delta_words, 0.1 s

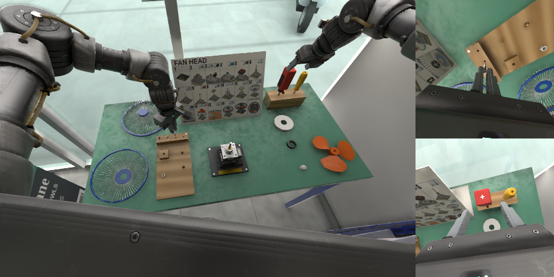R 373 435 620, -7 88 46, 99 0 15, 70. L -148 593 420, 0 100 1, -59 0 -81, 8. Camera 695, 0 85 53, 100 0 0

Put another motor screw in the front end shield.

R right 0 tipaway 0 L right 9 up 24 near 4 tipaway 0 close 8
